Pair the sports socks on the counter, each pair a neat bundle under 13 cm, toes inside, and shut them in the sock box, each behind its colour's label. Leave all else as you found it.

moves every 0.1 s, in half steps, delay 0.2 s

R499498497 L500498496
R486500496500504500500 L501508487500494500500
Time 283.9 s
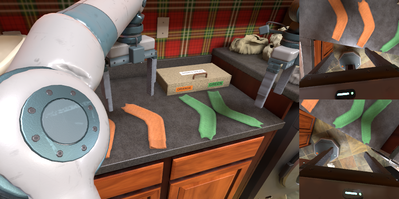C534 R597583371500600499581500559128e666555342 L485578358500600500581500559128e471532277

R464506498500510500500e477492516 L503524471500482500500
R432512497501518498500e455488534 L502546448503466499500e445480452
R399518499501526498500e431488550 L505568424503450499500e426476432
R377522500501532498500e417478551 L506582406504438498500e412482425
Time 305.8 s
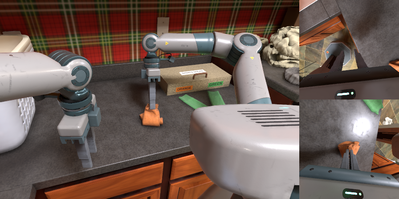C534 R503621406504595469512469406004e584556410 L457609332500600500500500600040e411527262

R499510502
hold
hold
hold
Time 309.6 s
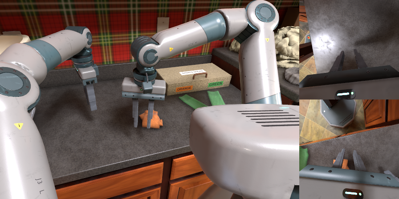C534 R493611369496600500400496507034e576528390 L442611397502600497452504587040e433547314

B493466459
B491455447
R508500502 B489447437
B487441429
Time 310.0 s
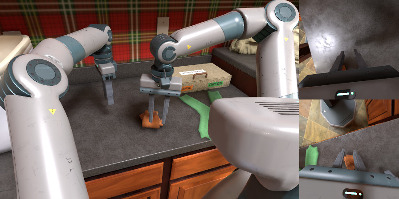C534 R516611379497600501402497517034e602528391 L468611413502600497461504592040e451547331

B486438424
B485436422
L500496496502500501500 B486438423
B487441428
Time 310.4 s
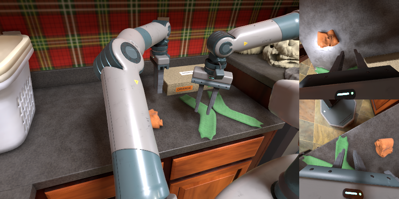C534 R565611392497600501408496538034e651528386 L525611436501600496482504598040e490546359

L496498495 B488447435
B490454444
B493464456
B496476470
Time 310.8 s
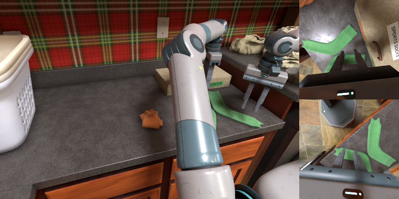C534 R610611395496600502416496555034e692528372 L580611445500600497501503600040e530546376

B498488485
hold
hold
hold
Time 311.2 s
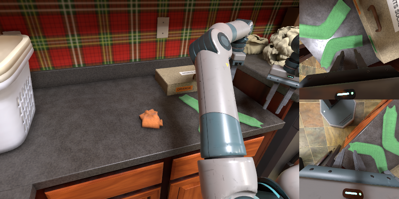C534 R623611394497600502420496559034e704528367 L595611445500600497507503600040e542546380

hold
hold
hold
hold
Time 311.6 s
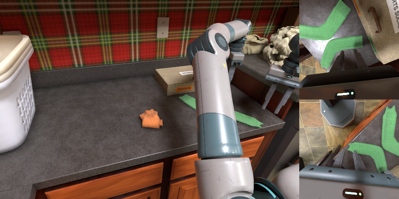C534 R623611394497600502420496559034e704528367 L595611445500600497507503600040e542546380

R495510501500500500518 L492510509500500500512
R493524505 L489524526
R489546510500502500500 L484548551500502500500
R485562514 L479564569
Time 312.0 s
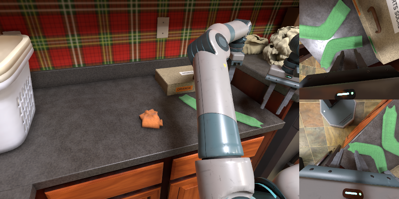C534 R622613394497600502420496559052e704529368 L594613447500600497507503600052e543548381

R484570516501504498500 L477572568
R486570513 L479570555500502500500
R492562507 L488564532
R496554500 L495556513
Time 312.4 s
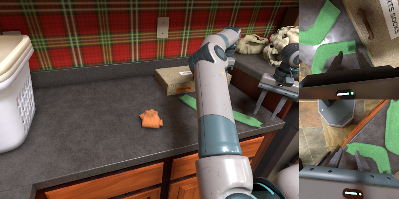C534 R620625397498600502421497561052e699531374 L591624458500600496507504600052e547560388

R499544497 L499544502
R498532496 L497532498
L498516496
R497506498 L498506496
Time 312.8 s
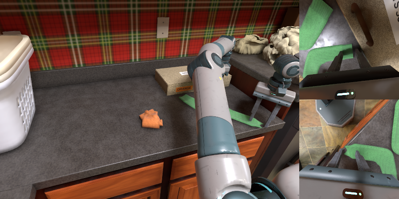C534 R620633397498600502421497561052e698534377 L590633461500600496508504600052e546565390

R498504499
L498506496500500500500
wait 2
R496504500499500502460 L497506494500500500460
R493504505500500500460e490500506 L497504489500500500460
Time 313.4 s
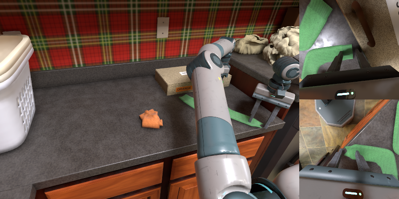C534 R620633397498600503421497561052e698534378 L590633460500600497508503600052e546565390

R486500508500500500460 L497502485500500500460
R486492508499500497493 L497494482
R485470510498500496495 L496472479503500499500
R482444508498498496500 L495444476505504499500
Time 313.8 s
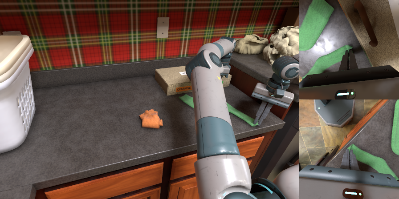C534 R618633398497600503421496561004e697534378 L590633459500600497508503600004e544564390

R475414499505490499500 L492414470507512500500
R469400489515480502500 L489398463505524499500
R464398479525468505500 L485398459503540499500
R460406474531458506500 L481406457500554500500
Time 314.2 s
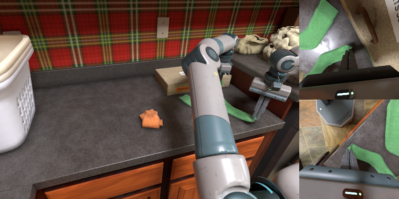C534 R615624400499600503419497559003e694530375 L590624455500600500512500599004e539555385

R456430468530448501500e491464460 L478430459500568500500
R454452464526440495500 L475452460499578502500
R453472461523434488500 L474470462497586501500e459490487
R451480460522432485500 L473478463498590499500e458494492
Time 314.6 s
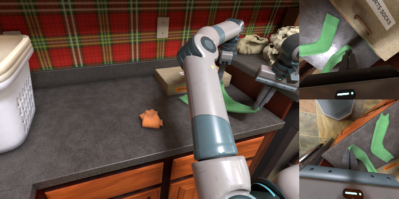C534 R608609396493598519407487535003e693523367 L587609448500600501543499590004e532549381

R453484461521430484500 L475482464498590499500
R454484464518430485500 L475486467500592500500
R452490475510430483500 L475490479500592500500
R452496486505430480500 L476498490499592502500e475520506
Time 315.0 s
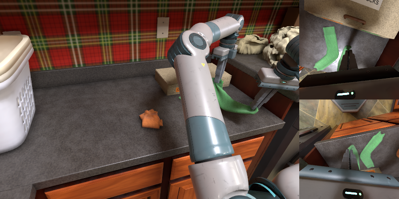C534 R600605389492595529400494493003e687520366 L582605442501600500583499556004e524548379

R454504496497432477500 L475502499499590502500e481522510
R454504499495432476500 L475504504499590502500e483522509
R456504500494432475500 L476502505500592500500e482526511
R457504498495432476500 L476504505500590500500e484528512
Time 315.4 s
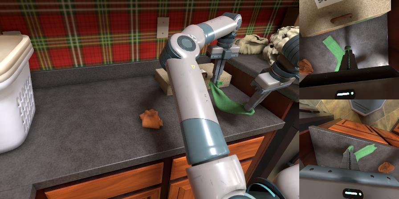C534 R592605387491596528412506453003e680523374 L578605441500600500600500504004e519551380

R464510502490434478500 L482510511502586501500e490528513
R474518505483438481500 L489516515502580501500e498530515
R486526508474444485500 L500526521500572500500e510532519
R492534509470450487500 L506534525500564500500
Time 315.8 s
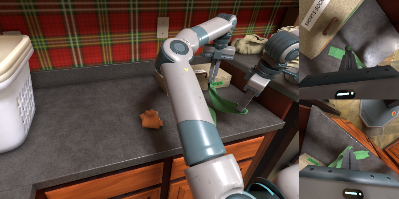C534 R585606387495598520439513422003e671529382 L574606443500600500588500453004e517555382

R492544507474462489500 L502544520500550500500
R483554502482472492500 L489552510500536500500
R462554494497486494500 L463552499496520495500
R441550491507492495500 L441548491491508492500
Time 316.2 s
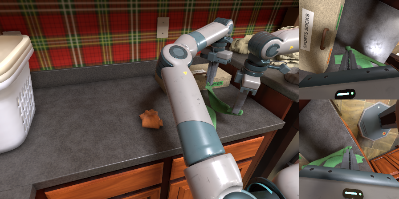C534 R584613389499600503463503407003e667540392 L575613447500600500566500425004e517561385

R423542485515498495500e404496497 L424542488490502489500
R416538486516500496500e395492490 L419538485487500490500
R420538486515500497500e398494484 L420538486487500490500
R429540486515500497500 L429538486487500490500
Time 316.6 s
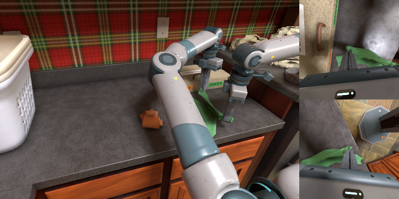C534 R573621388503600506468507406003e652540393 L565621446504600495561493421004e506568385

R445536491513500498500 L444536488490500494500e460530493
R460528493510500499500 L461528491491500495500
R480516495505500499500 L480516495
hold
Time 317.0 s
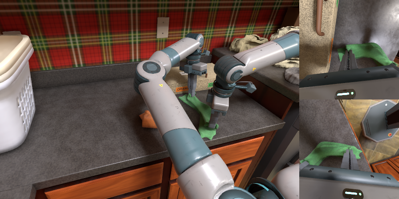C534 R562627386505599514468515406003e640540390 L554627444510599489561485422004e498572383

hold
hold
hold
hold
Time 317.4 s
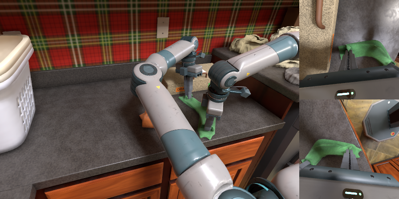C534 R560630386506598516468517407003e636540389 L551630444511598486561483422004e496574383

hold
R504498498 L504498498
R505498499 L506498497
hold
R505498499
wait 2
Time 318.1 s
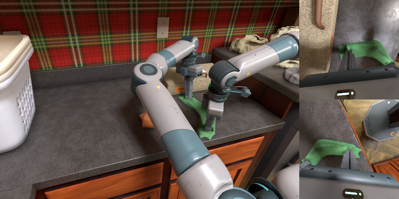C534 R560630386506598516468517407003e636540389 L551630444511599486561483422004e496574383

hold
R500498496500500500540 L500496500500500500536
R498500492500500500540 L496494502502502501500
R492500482497502501540 L488484509507504504500
R486502469494504503523 L480468514511504509500
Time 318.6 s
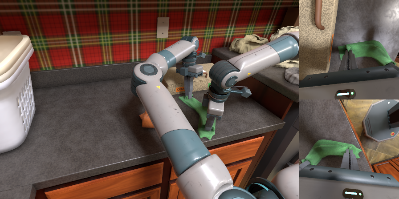C534 R560630386506599516468517407017e636540389 L551630444511598486561483422027e497574383

R483508462490504506500 L476440518516504512500
R486516464487502506500 L472418516518502513500
R491520476488502505500 L452418514516502512500e498454480
R496520486491500504500 L427436513511500509500e484466477
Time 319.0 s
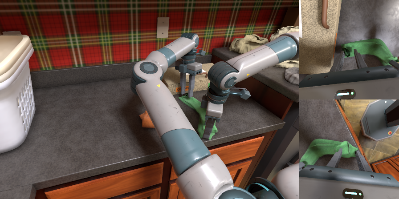C534 R558630382505599513466514407056e634541389 L548625446507599491560489420040e497571382

R499514495 L400460513e469484477
R501508498497500501500 L385474511e461498480
L377482512502500501500e458506480
L374484510e463506481
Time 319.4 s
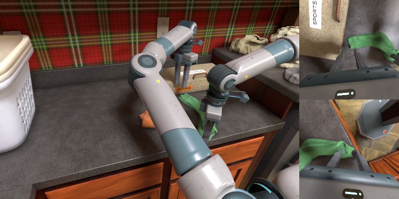C534 R556633379502600507466507406055e635544392 L535613449501600499559498420040e492564377

L376482511
L380482511501500503500
L400486509
L423490506
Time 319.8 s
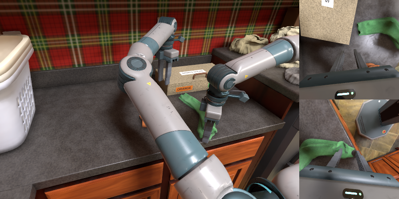C534 R556633379502600506465507406055e635544392 L513610451502600499559499419040e485565373

L455494502
L481494501
hold
L503498499502500501500
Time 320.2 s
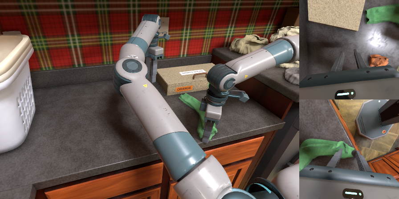C534 R556633379502600506465507406055e635544392 L500609452501600499559499419040e484566372

hold
L501498498502500501500
hold
R501508498500500500460
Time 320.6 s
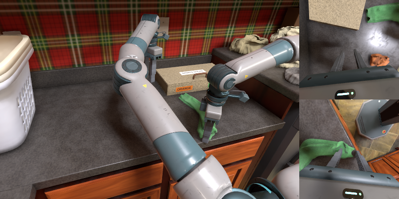C534 R556633379502600506465507406055e635544392 L500609452501600500559500419040e483566372

R503508502500500500460
R506506510501502498462
R509504517
R510496527500502500500
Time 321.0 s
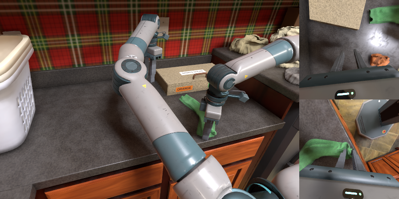C534 R556633379502600506465506406016e635545392 L499609452500600500559500419040e483565372

R516474537496502502500
R521448547494500503500
R524424554491496504500
R525418556492486502500
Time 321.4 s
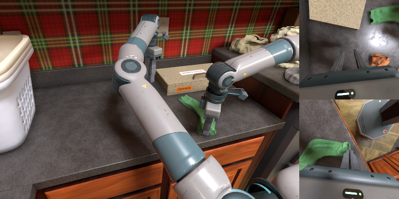C534 R557632383503600506465506407004e637545393 L499609453500600500559500419040e483566372

R524426562495466501500
R523442567496442500500
R522458573497424501500
R516470579496414500500e505542526
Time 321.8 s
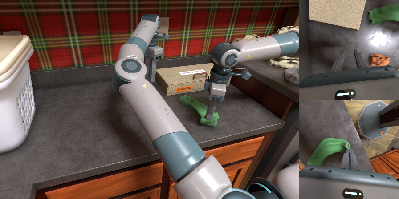C534 R561618394500600500476500403004e647547396 L500609452500600500559500419040e483565372

R504492588492414498500
R490514593487416495500
R482536591485428494500 L502498497
R478548582486442492500
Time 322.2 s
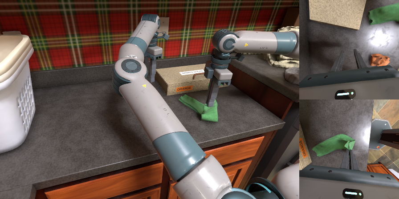C534 R563614409501600496525496403004e645555401 L500609453500600500559500419040e483565372

R483556562490462494500
R485560542492476493500
R488556528494488494500
R491544520496492495500
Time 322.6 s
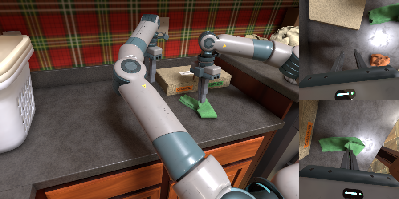C534 R560622422507599488554486417004e634567404 L500609453500600500559500419040e483565372

R496526511
hold
hold
hold
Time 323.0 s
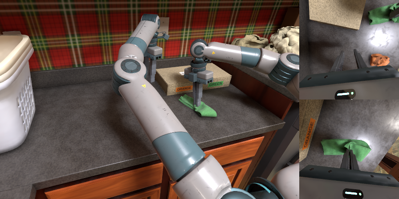C534 R558629426511598486557482420004e630571404 L500609453500600500559500419040e483565372

hold
R501498498500500500540
R501498498500500500540
R502498497500500500540
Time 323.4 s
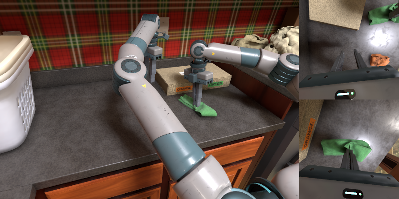C534 R558629426510598486557483420004e630571404 L500609452500600500559500419040e483565372

R504498498499500502516
hold
hold
hold
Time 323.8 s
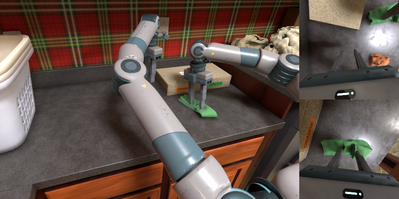C534 R558629426510598486557483420052e630571405 L500609452500600500559500419040e483565372

R502490501500496500500
R503482506500494500500
R497470521502490501500
R488466537505488503500
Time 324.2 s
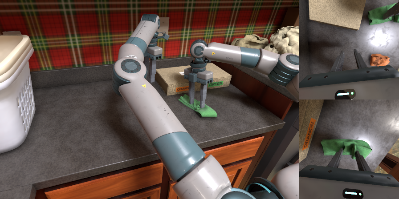C534 R558629426510598486558482420052e630571405 L500609453500600500559500419040e483565372

R466472559510490506500
R448488574513494510500
R445508570513498510500
R456526555
